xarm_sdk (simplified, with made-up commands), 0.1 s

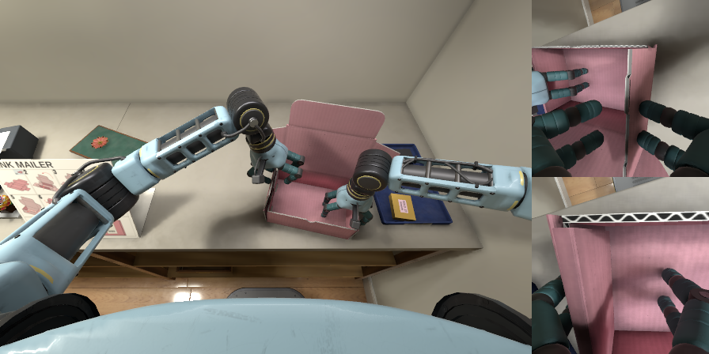R 364 -230 18, -1 -4 -100, 23 97 -4, 93, tips 19 -54 131, 19 55 131, -19 54 131, -19 -54 131. L 412 -40 131, -8 -33 -94, 21 92 -34, 34, tips 19 25 109, 19 -25 109, -19 -25 109, -19 25 110. Base. Head 0 58. Camera 119 -1 606, 53 0 -85, 0 -100 0
right.set_servo_cartesian([363.8, -230.5, 18.2, -177.7, 0.2, 166.4])
right.set_gripper_position(707)
right.move_thumb(18.6, -54.4, 130.9)
right.move_index(18.6, 54.8, 131.2)
right.move_middle(-18.6, 54.2, 131.2)
right.move_ring(-18.6, -53.7, 130.7)
left.set_servo_cartesian([411.6, -40.2, 131.2, -160.0, -0.3, 166.7])
left.set_gripper_position(255)
left.move_thumb(18.8, 24.8, 109.0)
left.move_index(18.6, -25.0, 109.2)
left.move_middle(-18.6, -25.0, 109.5)
left.move_ring(-18.6, 25.3, 109.5)
base.move(0.0, 0.0, 0.0)
head.move(-0.1, 57.9)

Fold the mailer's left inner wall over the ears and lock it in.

right.set_servo_cartesian([362.8, -230.8, 8.2, -175.0, 0.0, 166.7])
right.set_gripper_position(710)
right.move_thumb(18.6, -54.5, 130.9)
right.move_index(18.6, 54.9, 131.7)
right.move_middle(-18.6, 60.1, 130.3)
right.move_ring(-18.6, -54.0, 130.6)
left.set_servo_cartesian([405.3, -72.8, 120.6, -169.5, -0.1, 166.7])
left.set_gripper_position(257)
left.move_thumb(18.8, 25.2, 109.6)
left.move_index(18.6, -25.3, 110.0)
left.move_middle(-18.6, -25.2, 109.6)
left.move_ring(-18.6, 24.3, 109.5)
